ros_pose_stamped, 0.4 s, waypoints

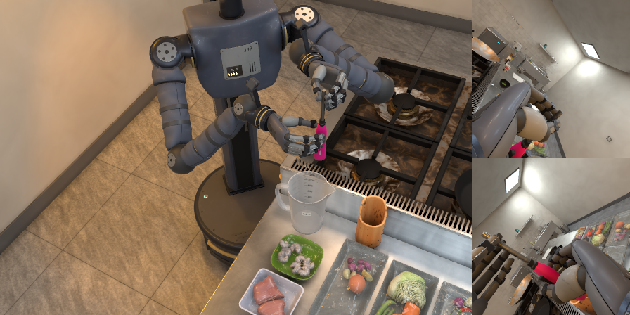R 576 88 371, 35 94 0, 94 -35 0, 25, tips 15 26 125, 21 66 126, 4 67 126, -12 67 121, -28 69 109. L 577 97 487, 83 -55 -1, -55 -82 -14, 4, tips 16 -35 124, 21 -56 125, 4 -54 125, -13 -52 122, -28 -51 109. Camera 1400 -258 1271, -67 10 -74, 25 96 -9
right_pose: {position: {x: 0.5758, y: 0.0880, z: 0.3710}, orientation: {x: -0.582, y: -0.403, z: -0.581, w: 0.402}}
right_gripper: {position: 0.0253}
right_thumb: {thumb_x: 0.0150, thumb_y: 0.0258, thumb_z: 0.1246}
right_index: {index_x: 0.0207, index_y: 0.0656, index_z: 0.1258}
right_middle: {middle_x: 0.0039, middle_y: 0.0666, middle_z: 0.1255}
right_ring: {ring_x: -0.0123, ring_y: 0.0670, ring_z: 0.1214}
right_little: {little_x: -0.0276, little_y: 0.0691, little_z: 0.1095}
left_pose: {position: {x: 0.5769, y: 0.0972, z: 0.4867}, orientation: {x: 0.664, y: -0.251, z: 0.687, w: 0.156}}
left_gripper: {position: 0.0044}
left_thumb: {thumb_x: 0.0156, thumb_y: -0.0354, thumb_z: 0.1239}
left_index: {index_x: 0.0207, index_y: -0.0555, index_z: 0.1254}
left_middle: {middle_x: 0.0044, middle_y: -0.0540, middle_z: 0.1253}
left_ring: {ring_x: -0.0127, ring_y: -0.0521, ring_z: 0.1216}
left_little: {little_x: -0.0276, little_y: -0.0511, little_z: 0.1094}

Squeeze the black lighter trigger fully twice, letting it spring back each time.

right_pose: {position: {x: 0.5758, y: 0.0881, z: 0.3710}, orientation: {x: -0.582, y: -0.403, z: -0.581, w: 0.402}}
right_gripper: {position: 0.0028}
right_thumb: {thumb_x: 0.0180, thumb_y: 0.0562, thumb_z: 0.1132}
right_index: {index_x: 0.0207, index_y: 0.0496, index_z: 0.1203}
right_middle: {middle_x: 0.0039, middle_y: 0.0589, middle_z: 0.1226}
right_ring: {ring_x: -0.0123, ring_y: 0.0598, ring_z: 0.1210}
right_little: {little_x: -0.0276, little_y: 0.0631, little_z: 0.1095}
left_pose: {position: {x: 0.5766, y: 0.0971, z: 0.4871}, orientation: {x: 0.664, y: -0.251, z: 0.687, w: 0.156}}
left_gripper: {position: 0.0000}
left_thumb: {thumb_x: 0.0160, thumb_y: -0.0455, thumb_z: 0.1206}
left_index: {index_x: 0.0204, index_y: -0.0495, index_z: 0.1233}
left_middle: {middle_x: 0.0046, middle_y: -0.0513, middle_z: 0.1241}
left_ring: {ring_x: -0.0128, ring_y: -0.0503, ring_z: 0.1218}
left_little: {little_x: -0.0275, little_y: -0.0511, little_z: 0.1095}
